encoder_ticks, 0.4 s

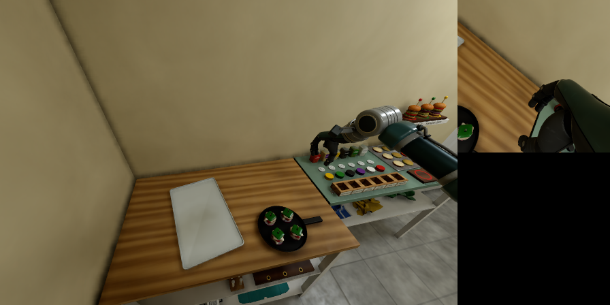R joints 46 82 -35 92 81 -65 6, 536 -474 1215, -2 0 -100, 100 1 -2, 47, tips 15 16 124, 23 78 125, 7 78 125, -10 40 66, -22 39 60. Torso joints 881. Base. Head -14 37. Camera 145 -24 1615, 77 -19 -61, -24 -97 0
2567,2986,1655,3092,2971,1305,2117,47,15,16,124,23,78,125,7,78,125,-10,40,66,-22,39,60,881,0,0,2048,1887,2472

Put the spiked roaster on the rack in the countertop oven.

2584,2959,1654,3087,2945,1284,2126,47,15,16,124,23,78,125,7,78,125,-10,40,65,-22,39,60,881,-35,-20,2012,1887,2472
